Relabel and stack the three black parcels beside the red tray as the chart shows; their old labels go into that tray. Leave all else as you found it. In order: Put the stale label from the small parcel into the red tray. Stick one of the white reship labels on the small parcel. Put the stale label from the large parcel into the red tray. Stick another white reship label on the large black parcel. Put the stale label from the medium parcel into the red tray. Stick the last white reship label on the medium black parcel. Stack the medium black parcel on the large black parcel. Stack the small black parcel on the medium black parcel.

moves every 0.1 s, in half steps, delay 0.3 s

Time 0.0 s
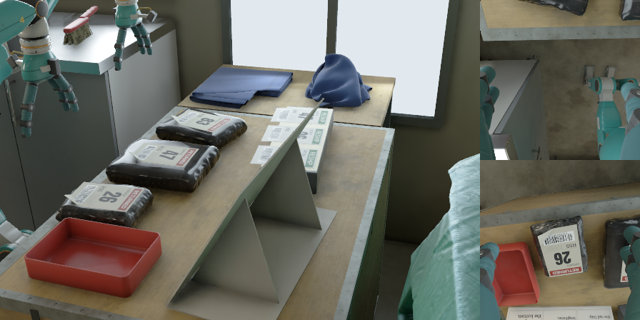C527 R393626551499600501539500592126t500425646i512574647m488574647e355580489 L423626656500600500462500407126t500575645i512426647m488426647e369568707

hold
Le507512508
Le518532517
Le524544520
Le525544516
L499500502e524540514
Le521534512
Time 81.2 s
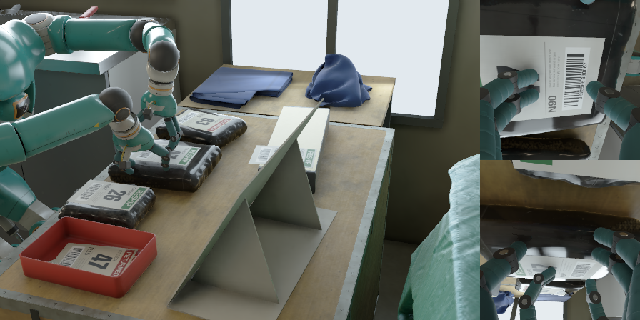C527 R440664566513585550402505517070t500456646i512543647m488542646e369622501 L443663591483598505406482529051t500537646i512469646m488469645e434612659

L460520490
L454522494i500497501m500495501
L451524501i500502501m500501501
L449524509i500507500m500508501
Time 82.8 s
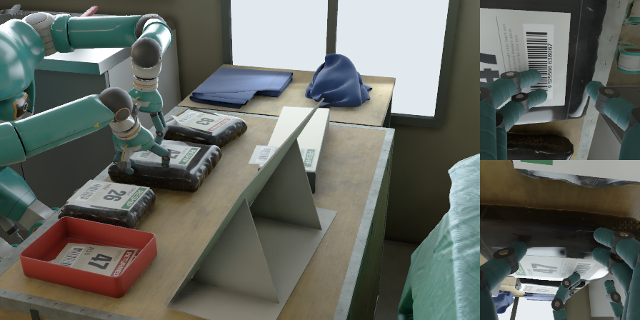C527 R440664566513585550402505517070t500456645i512543647m488543647e369622501 L434664599487599504406486530044t500537646i512473644m488479645e436612670

L572518474500500496500i500484503m500485502
L546518464i500484502m500485501
Rm500513501 L511520454i500484502m500485501
L482520458i500485502m500487501
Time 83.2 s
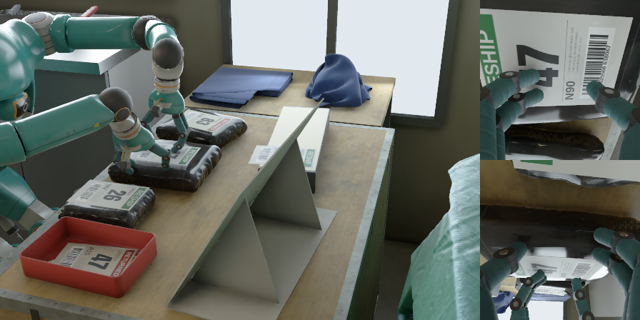C527 R440664566513585550402505517070t500456645i512543647m488542647e369622501 L451663593490599503405490529048t500537646i512470646m488474646e435611663

Ri500495501 L463520471i500487502
L450520490501502507500
Rm500513501 L444520507502502510500i500497501m500500501
L448520513i500507501m500503501
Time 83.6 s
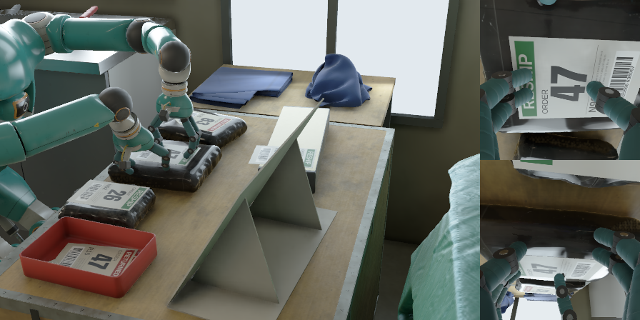C527 R440664566513585550402505517070t500456645i512543646m488543646e369622501 L454663586493600502405492529059t500537646i512461647m488461646e432610654

Rt500497501 L456520514504502511500i500515501m500507501
L471520511i500517500m500511500
Li500517500m500514500
L496520503505500509500i500515500m500516500
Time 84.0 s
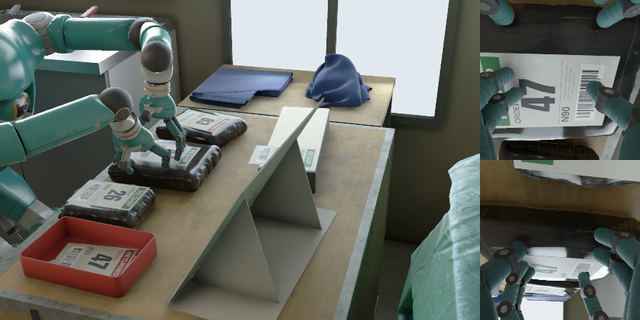C527 R440664566513585550402505517070t500456645i512543647m488543646e369622501 L444663586493600502405493529071t500537646i512446647m488452647e434611657

L496520503i500511499m500516500
Li500507499m500517500
Rt500500501i500494500m500506501 L498518504t500503500i500499500m500511500
Rt500510500i500488500m500491501 L499500502t500507500i500489500m500504501
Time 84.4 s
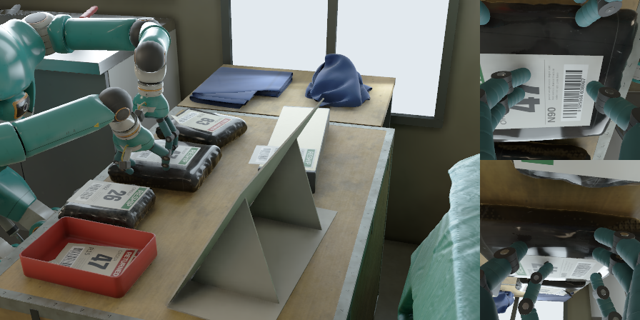C527 R440664566513585550402506517070t500456646i512543647m488543647e369622501 L441663587492600502405491530062t500537646i512462647m488454646e434611659

R499540502t500511500m500489500 L499478502i500487500m500500501
R499526502i500488500m500488500 L505448503500492504500i500489500m500494501
R499506502t500512500i500488500 L509428504502480505500i500495500m500492500
R497474505497508505500t500512500i500488500m500488500 L513440510506458507500i500499500m500493500
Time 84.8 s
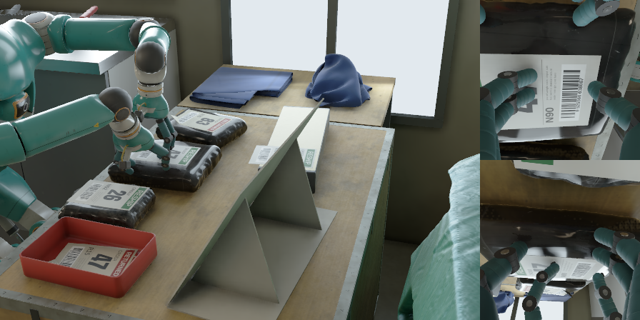C527 R440664566514585550402506517069t500456646i512543647m488543647e369622501 L440663587490599504405489530056t500540646i512467646m488466646e434611658

R497442512499518506500t500512499i500488500m500490500 L515468516506438510500
R497440516500538509500t500506500i500495500m500495500 L517488521506426510500
R493466523499556515500t500506500i500495500m500496500 L518496522508424511500
R493486528500566520500t500502500i500499500m500499500e505472503 L517498519508424511500e503494526
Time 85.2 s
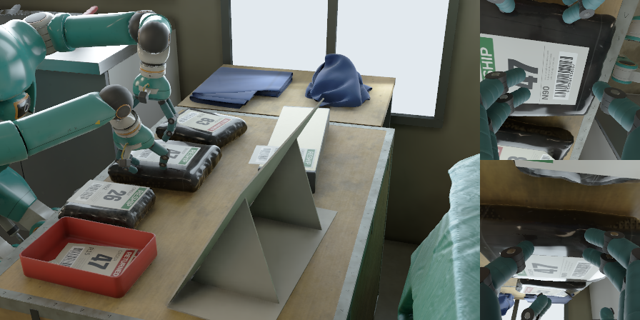C527 R440662567513586549402504519048t500466646i512532647m488531647e369621501 L441651588486599503402486513068t500544646i512457646m488459647e433605658

R493494528500570520500t500510497i500492498m500492498e508470506 L517498519508422511500
R493496528500572520500t500502500i500498500m500499500 L518496522508422511500
R493496530501574521500t500508498i500494499m500495499 L520498523507422512500
R493498530502574519500t500498501i500502501m500502501 L520500523509424513500
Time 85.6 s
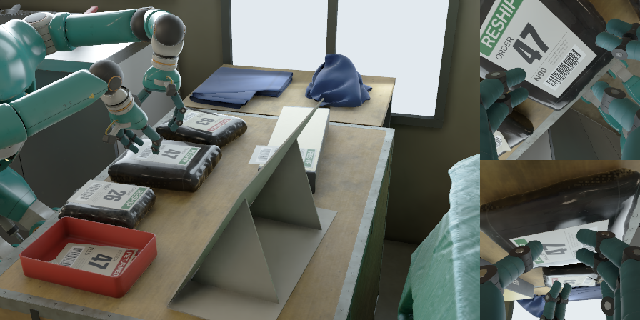C527 R439653571521589542415495553034t500473646i512525647m488524647e370614502 L445649592478598498411479459069t500544646i512457646m488458647e434604663

R493498530500572518500 L521502525510424516500
R494496531500572518500 L523504526509424518500
R494498531503574517500i500501500e534478536 L526504530510426520500
R493498528505574513500 L528506531510426525500
